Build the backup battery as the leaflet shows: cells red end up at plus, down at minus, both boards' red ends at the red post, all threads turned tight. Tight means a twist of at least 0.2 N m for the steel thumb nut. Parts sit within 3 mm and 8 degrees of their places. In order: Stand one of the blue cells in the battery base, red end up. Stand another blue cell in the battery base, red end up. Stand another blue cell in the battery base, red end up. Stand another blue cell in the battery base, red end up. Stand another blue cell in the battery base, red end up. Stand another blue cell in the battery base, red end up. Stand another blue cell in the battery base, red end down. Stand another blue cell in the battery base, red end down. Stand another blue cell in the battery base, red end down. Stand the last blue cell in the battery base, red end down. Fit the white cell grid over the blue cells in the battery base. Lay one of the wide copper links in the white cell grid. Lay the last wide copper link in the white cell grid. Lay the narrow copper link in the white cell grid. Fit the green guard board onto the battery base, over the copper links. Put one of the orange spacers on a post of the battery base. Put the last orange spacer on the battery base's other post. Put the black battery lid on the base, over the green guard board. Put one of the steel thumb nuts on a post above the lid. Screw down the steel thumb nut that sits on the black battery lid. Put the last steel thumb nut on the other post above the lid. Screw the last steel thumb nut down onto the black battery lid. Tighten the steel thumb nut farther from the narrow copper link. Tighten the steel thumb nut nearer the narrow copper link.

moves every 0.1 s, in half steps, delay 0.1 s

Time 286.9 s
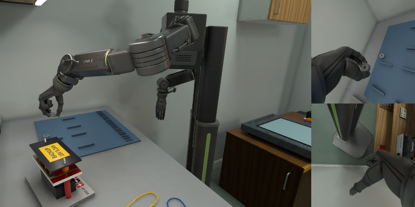C518 R515626573501580560495560420081t513490603i518589604m503590605r489590602l476588586e579548580 L410577426500600500600500495017t513476604i520445605m505447605r492464547l482465542e499517388

L542484365500496500500
L542490365500496500500
L540496371500496500500
L535502388498496499500
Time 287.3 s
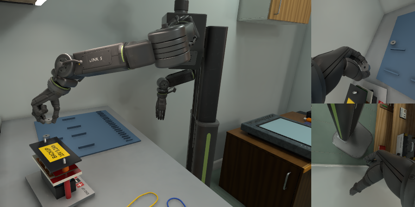C518 R515626573501580560495560420081t513490603i518589604m503590605r489590602l476588586e579548580 L417574404500600500600500497017t513476604i520445605m505447605r492464547l482465542e511511383

L528508408
L518506445
L511504472
hold
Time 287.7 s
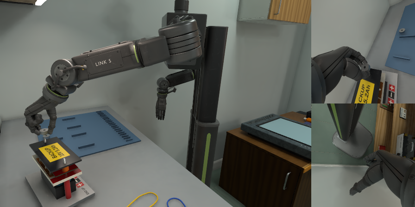C518 R515626573501580560495560420081t513490603i518589604m503590605r489590602l476588586e579548580 L422575385501600500600499499017t513476604i520445605m505447605r492464547l482465542e516509382

hold
hold
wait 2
L499498504
hold
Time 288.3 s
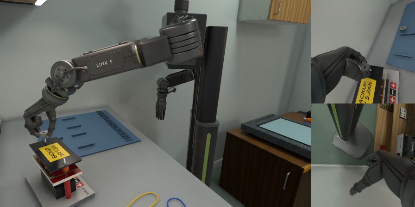C518 R515626573501580560495560420081t513490603i518589604m503590605r489590602l476588586e579548580 L423575384501600500600499499017t513476604i520445605m505447605r492464547l482465542e517509382

hold
L500498506
hold
hold
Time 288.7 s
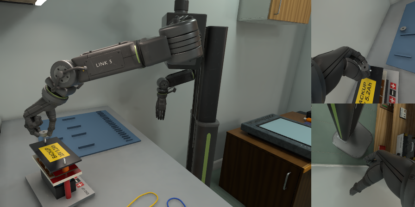C518 R515626573501580560495560420081t513490603i518589604m503590605r489590602l476588586e579548580 L423575384501600500600499499017t513476604i520445605m505447605r492464547l482465542e516509382

hold
L501500498503500503500
L503504497506500502500
L503508497
L501512498
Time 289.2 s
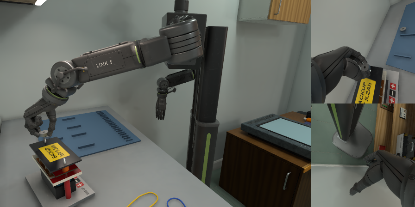C518 R515626573501580560495560420081t513490603i518589604m503590605r489590602l476588586e579548580 L423575384500600501600500499017t513476604i520445605m505447605r492464547l482465542e517509382

L502514501
L500512503
L502508504
hold
